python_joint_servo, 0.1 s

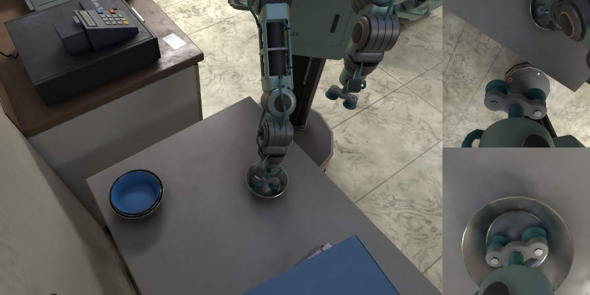R joints 126 -16 9 82 4 -29 -161, 652 -78 11, 25 -1 -97, -4 -100 0, 0. L joints 142 7 59 84 69 -53 138, 525 63 260, 2 -6 -100, -44 -89 5, 40. Torso joints 593. Camera 1116 -110 854, -55 -12 -83, -20 98 -1
right.servo_j([2.204, -0.281, 0.162, 1.434, 0.066, -0.498, -2.818])
right.gripper.move(0.000)
left.servo_j([2.470, 0.131, 1.027, 1.471, 1.203, -0.919, 2.406])
left.gripper.move(0.040)
torso.move(0.593)

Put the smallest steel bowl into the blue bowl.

right.servo_j([2.170, -0.284, 0.151, 1.410, 0.065, -0.487, -2.820])
left.servo_j([2.470, 0.130, 1.026, 1.470, 1.203, -0.920, 2.405])
